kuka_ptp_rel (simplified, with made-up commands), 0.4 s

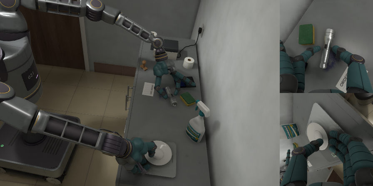R joints 43 74 44 59 140 -38 -52, 955 -355 55, 43 38 -82, -62 -54 -57, 23, tips 0 -27 232, 37 24 234, 0 24 234, -37 24 234. L joints 27 89 52 38 132 -44 -153, 1040 164 33, 40 -45 -80, -82 -56 -10, 48, tips 0 40 232, 37 -165 206, 0 -37 235, -37 -164 207. Torso joints 235. Camera 950 -973 1157, -7 69 -72, 98 17 7

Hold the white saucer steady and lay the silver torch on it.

R: PTP_REL {A1 0.07, A2 -0.07, A3 -0.03, A4 0.23, A5 -0.04, A6 0.14, A7 0.08}
R: GRIP(21.6)
R: SET_thumb({thumb_x 0.0, thumb_y 2.4, thumb_z 0.0})
R: SET_index({index_x 0.0, index_y -2.8, index_z 0.1})
R: SET_middle({middle_x 0.0, middle_y -2.3, middle_z -0.1})
R: SET_ring({ring_x 0.0, ring_y -2.2, ring_z -0.1})
L: PTP_REL {A1 0.16, A2 -0.18, A3 -0.07, A4 0.45, A5 -0.06, A6 0.16, A7 0.20}
L: GRIP(46.6)
L: SET_thumb({thumb_x 0.0, thumb_y -3.3, thumb_z -0.7})
L: SET_middle({middle_x 0.0, middle_y 3.2, middle_z -0.1})
